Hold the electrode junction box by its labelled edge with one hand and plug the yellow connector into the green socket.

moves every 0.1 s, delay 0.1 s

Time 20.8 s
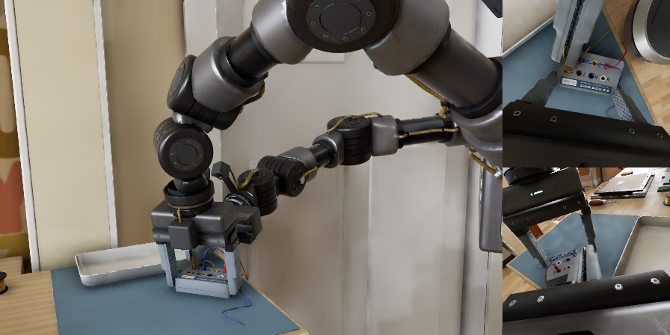C509 R475563428451527417414500551003e557529526 L480571418507598519594500466090e521474369

hold
R500506500
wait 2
R500504500
R500502500
R500500500
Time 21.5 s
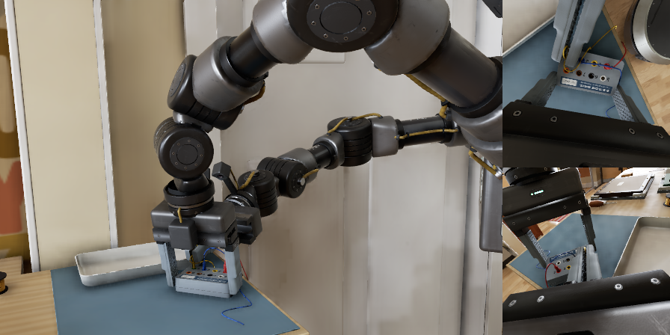C509 R475563428451527417414500551003e557529526 L480571418507598519594500466090e521474369

R500499500
R500499499
R501499499
R501500499
R501501500
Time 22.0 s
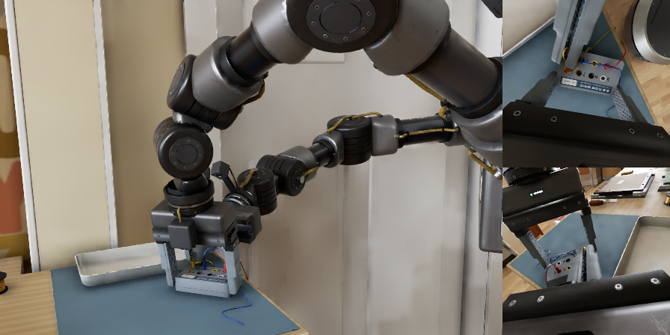C509 R475562428451528417414500551003e557529525 L480570418507598519594500465090e522474368

R500503500
R500504500
R500504500
hold
R500503500
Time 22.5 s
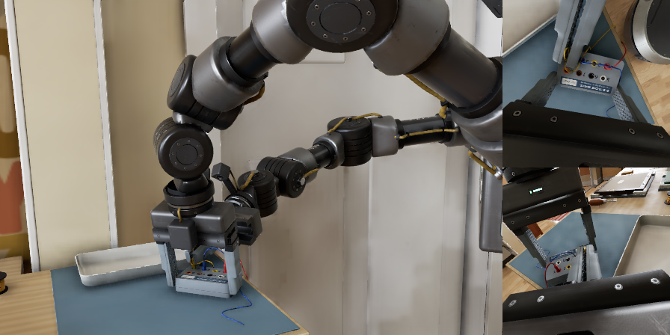C509 R475563428451527417414500551003e557530525 L480571418507598519594500466090e521474369

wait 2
R500504500
R500505500
R500506500
R500508500
R500509500
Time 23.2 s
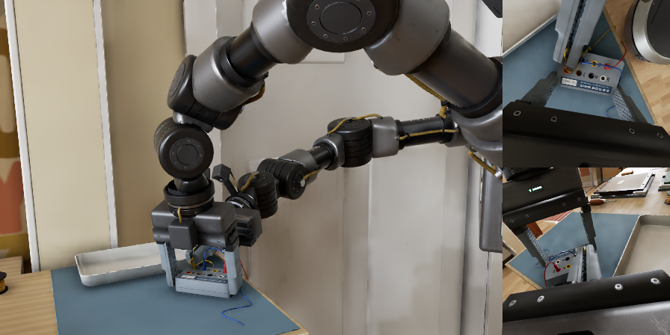C509 R475564428451527417414500551003e557530525 L480571418507598519594500466090e521474369

R500510500
R500508500
R500508500
hold
hold
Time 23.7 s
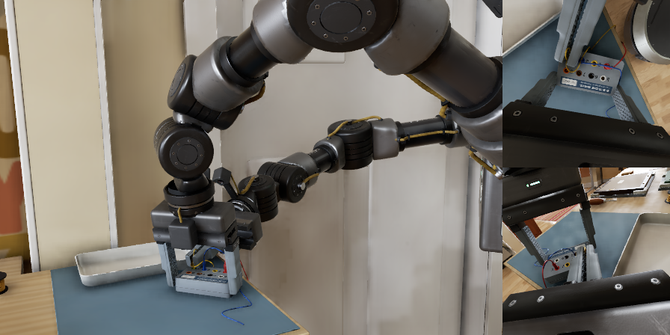C509 R475565428451526417414500551003e557532525 L480571418507598519594500466090e521474369

R500507500
R500506500
R500503500
R500501500
R500500500
R500498500
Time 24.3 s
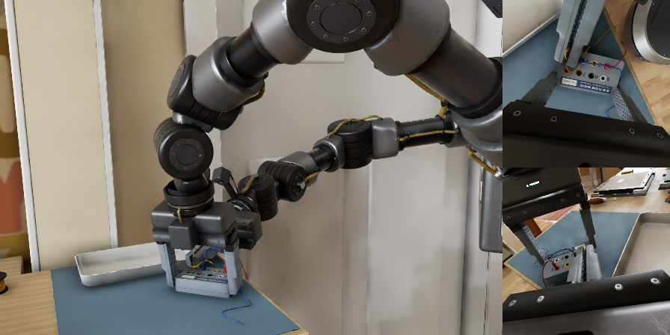C509 R475565428451527417414500551003e557531525 L480571418507598519594500466090e522474368

hold
hold
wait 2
R500499500499500500510 L501501500500500500512
R501499500499500500506
hold
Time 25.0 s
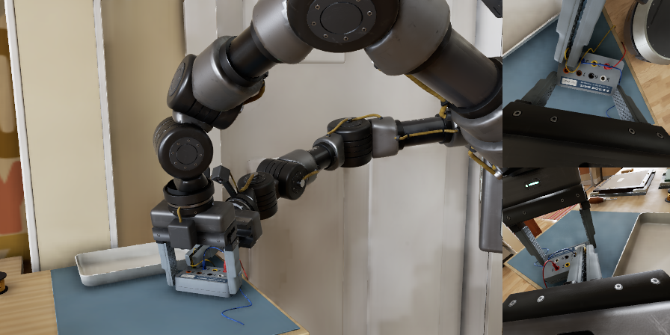C509 R475565428451528417414500551004e557530525 L480571418507598520594500465090e522474368

R500499500500500500500 L500500500
hold
hold
R501500502 L500497500
R503499504 L500491500
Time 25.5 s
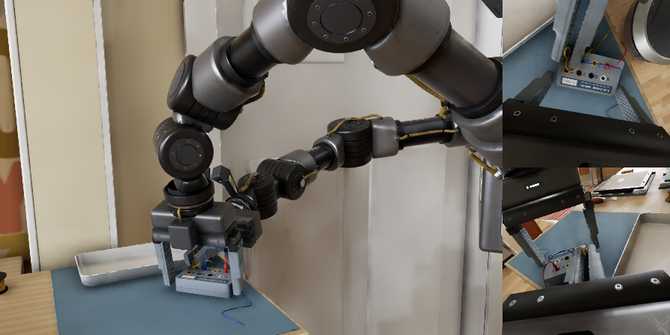C509 R475564428451528417414500551009e557530525 L480570418507598520594500465102e522474368

R506497510 L501482500
R509494515 L502472500
R513488522 L507463500e512484495
R516480527 L514457500e517480492
R517475528 L518460499
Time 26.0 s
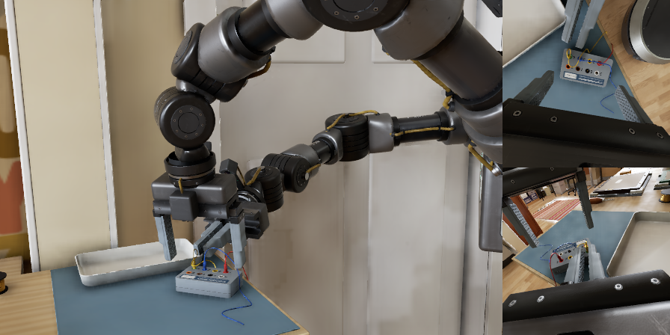C509 R481559437451528417414500551009e557526538 L484554417507598520594500466102e527468366

R515478523 L518467499
R509485515 L512479499
R503494507 L506490499
R501498502
R500500500
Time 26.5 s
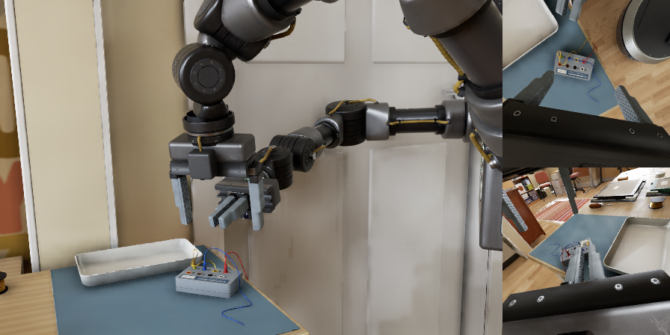C509 R484553443451528417414500551009e559520547 L488547417507598520594500466102e533463364

hold
hold
hold
hold
hold
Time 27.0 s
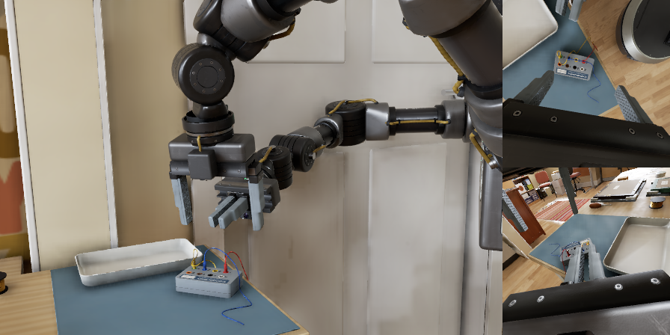C509 R484554443451528417414500551009e559520547 L488547417507598520594500465102e532463364

hold
hold
hold
hold
hold
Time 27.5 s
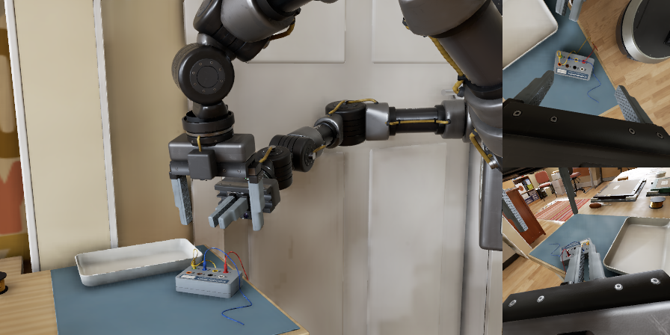C509 R484554443451528417414500551009e559520547 L488547417507598520594500465102e532463364

done
